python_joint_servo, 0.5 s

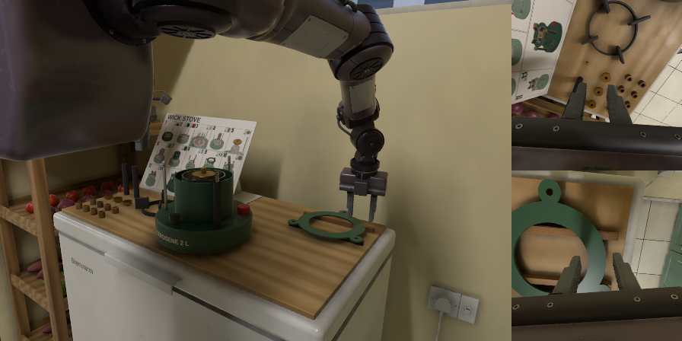R joints 84 23 -123 39 -52 19 114, 670 -313 69, 16 1 -99, 5 -100 0, 43. L joints 110 43 -128 76 -69 20 45, 564 341 202, 0 0 -100, -98 -21 0, 27. Torso joints 855. Base. Camera -220 -451 407, 86 44 -25, 46 -89 2
right.servo_j([1.465, 0.404, -2.153, 0.684, -0.905, 0.334, 1.997])
right.gripper.move(0.043)
left.servo_j([1.918, 0.750, -2.238, 1.334, -1.209, 0.344, 0.778])
left.gripper.move(0.027)
torso.move(0.855)
base.move(0.000, 0.000, 0.000)

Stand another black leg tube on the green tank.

right.servo_j([1.468, 0.408, -2.152, 0.691, -0.906, 0.332, 1.997])
left.servo_j([1.714, 0.708, -2.188, 0.970, -1.179, 0.377, 0.520])
